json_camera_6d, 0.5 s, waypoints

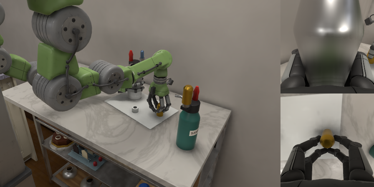R 84 76 1071, -2 87 49, 69 37 -62, 28, tips 18 -21 147, 18 23 147, -18 7 141, -18 -7 141. L 9 -57 1219, 98 -7 17, 18 48 -86, 30, tips 19 27 144, 18 -19 143, -18 -20 143, -18 19 143. Base. Camera 1556, 2 -87 -49
{"right": {"position": [0.084, 0.076, 1.071], "rotation": [0.722, -0.325, 0.611, 0.691, 0.371, -0.620], "gripper": 0.028, "thumb": [0.018, -0.021, 0.147], "index": [0.018, 0.023, 0.147], "middle": [-0.018, 0.007, 0.141], "ring": [-0.018, -0.007, 0.141]}, "left": {"position": [0.009, -0.057, 1.219], "rotation": [0.027, -0.873, -0.486, 0.182, 0.482, -0.857], "gripper": 0.030, "thumb": [0.019, 0.027, 0.144], "index": [0.018, -0.019, 0.143], "middle": [-0.018, -0.020, 0.143], "ring": [-0.018, 0.019, 0.143]}, "base": [0.000, 0.000, 0.000]}

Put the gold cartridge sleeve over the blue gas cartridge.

{"right": {"position": [0.085, 0.048, 1.060], "rotation": [0.722, -0.326, 0.610, 0.691, 0.371, -0.620], "gripper": 0.013, "thumb": [0.018, -0.003, 0.141], "index": [0.018, -0.002, 0.138], "middle": [-0.018, 0.002, 0.139], "ring": [-0.018, -0.002, 0.139]}, "left": {"position": [0.008, -0.057, 1.218], "rotation": [0.023, -0.874, -0.485, 0.180, 0.481, -0.858], "gripper": 0.016, "thumb": [0.019, -0.002, 0.130], "index": [0.017, 0.009, 0.133], "middle": [-0.019, 0.009, 0.132], "ring": [-0.019, -0.008, 0.134]}, "base": [0.001, 0.000, 0.000]}
